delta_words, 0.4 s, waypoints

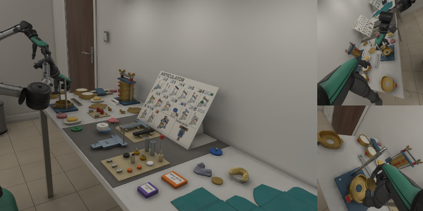R -542 424 1425, 4 100 -3, 44 1 90, 22, tips 17 21 107, 17 71 108, 6 45 63, -10 42 56, -22 42 51. L -741 252 1616, 0 100 -1, -95 1 32, 96, tips 15 12 123, 24 -106 124, 6 -106 126, -10 -40 66, -21 -39 60. Base. Camera 513, 2 31 95, 100 -6 0

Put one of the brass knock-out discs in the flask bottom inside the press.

R right 1 down 40 tipaway 0 close 15t500504499i501495498m500500500r500500500l500500500 L right 0t500500500i500500500m500501500r500500499l500500500 B500500500
